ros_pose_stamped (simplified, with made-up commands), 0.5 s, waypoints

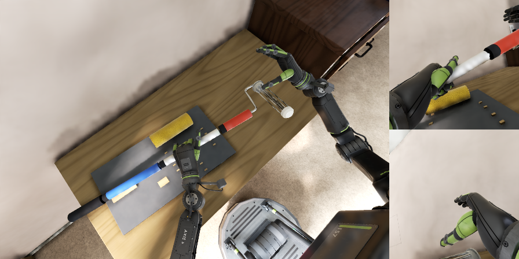R 577 -253 1107, 48 88 -2, 66 -34 67, 96, tips 15 -13 123, 21 106 124, 4 106 125, -13 107 122, -28 103 103. L 593 51 923, 54 -60 -59, -69 9 -72, 0, tips 64 -97 78, 22 -34 71, 6 -32 59, -11 -31 55, -28 -43 68. Base. Camera 387 213 1668, 29 -25 -92, -66 -76 0
right_pose: {position: {x: 0.5766, y: -0.2530, z: 1.1072}, orientation: {x: -0.442, y: -0.561, z: -0.690, w: 0.118}}
right_gripper: {position: 0.0960}
right_thumb: {thumb_x: 0.0154, thumb_y: -0.0126, thumb_z: 0.1227}
right_index: {index_x: 0.0211, index_y: 0.1055, index_z: 0.1241}
right_middle: {middle_x: 0.0041, middle_y: 0.1062, middle_z: 0.1251}
right_ring: {ring_x: -0.0128, ring_y: 0.1066, ring_z: 0.1220}
right_little: {little_x: -0.0278, little_y: 0.1034, little_z: 0.1028}
left_pose: {position: {x: 0.5933, y: 0.0505, z: 0.9226}, orientation: {x: -0.506, y: 0.735, z: -0.447, w: 0.059}}
left_gripper: {position: 0.0000}
left_thumb: {thumb_x: 0.0639, thumb_y: -0.0970, thumb_z: 0.0780}
left_index: {index_x: 0.0215, index_y: -0.0345, index_z: 0.0705}
left_middle: {middle_x: 0.0058, middle_y: -0.0323, middle_z: 0.0588}
left_ring: {ring_x: -0.0112, ring_y: -0.0307, ring_z: 0.0546}
left_little: {little_x: -0.0285, little_y: -0.0430, little_z: 0.0677}
base: {forward: 0.0000, left: 0.0000, turn_left: 0.000}

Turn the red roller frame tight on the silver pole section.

right_pose: {position: {x: 0.5303, y: -0.2626, z: 1.0310}, orientation: {x: -0.444, y: -0.564, z: -0.687, w: 0.114}}
right_thumb: {thumb_x: 0.0152, thumb_y: -0.0129, thumb_z: 0.1224}
right_index: {index_x: 0.0205, index_y: 0.1061, index_z: 0.1235}
right_middle: {middle_x: 0.0042, middle_y: 0.1060, middle_z: 0.1250}
right_little: {little_x: -0.0281, little_y: 0.1045, little_z: 0.1018}
left_pose: {position: {x: 0.5916, y: 0.0512, z: 0.9240}, orientation: {x: -0.506, y: 0.737, z: -0.444, w: 0.060}}
left_thumb: {thumb_x: 0.0641, thumb_y: -0.0960, thumb_z: 0.0795}
left_index: {index_x: 0.0215, index_y: -0.0349, index_z: 0.0662}
left_middle: {middle_x: 0.0054, middle_y: -0.0348, middle_z: 0.0582}
left_ring: {ring_x: -0.0114, ring_y: -0.0329, ring_z: 0.0514}
left_little: {little_x: -0.0286, little_y: -0.0438, little_z: 0.0659}
base: {forward: 0.0000, left: -0.0002, turn_left: 0.000}
